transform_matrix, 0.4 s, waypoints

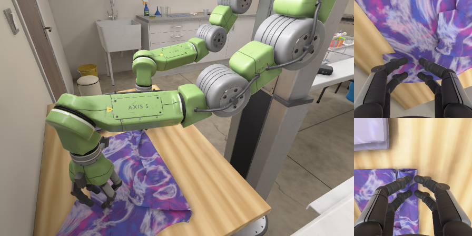R 386 -116 43, 12 2 -99, -99 -12 -13, 4, tips 18 -10 147, 18 10 147, -18 10 147, -18 -10 147. L 552 186 60, 2 -1 -100, -89 45 -2, 21, tips 18 19 147, 18 -18 147, -18 -19 147, -18 18 147. Base. Camera 465 533 518, -28 -78 -57, -94 33 1
right matrix: 0.117 -0.985 0.125 0.386 -0.993 -0.116 0.016 -0.116 -0.001 -0.126 -0.992 0.043; gripper: 0.004; thumb: 0.018 -0.010 0.147; index: 0.018 0.010 0.147; middle: -0.018 0.010 0.147; ring: -0.018 -0.010 0.147
left matrix: -0.450 -0.893 0.024 0.552 -0.893 0.450 -0.008 0.186 -0.004 -0.025 -1.000 0.060; gripper: 0.021; thumb: 0.018 0.019 0.147; index: 0.018 -0.018 0.147; middle: -0.018 -0.019 0.147; ring: -0.018 0.018 0.147
base: 0.000 0.000 0.000

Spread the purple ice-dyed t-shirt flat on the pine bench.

right matrix: 0.118 -0.980 0.162 0.394 -0.993 -0.116 0.023 -0.114 -0.004 -0.164 -0.986 0.020; gripper: 0.005; ring: -0.018 -0.011 0.147
left matrix: -0.419 -0.908 0.003 0.632 -0.908 0.419 0.001 0.210 -0.002 -0.002 -1.000 0.055; thumb: 0.018 0.020 0.147; index: 0.018 -0.019 0.147; ring: -0.018 0.019 0.147
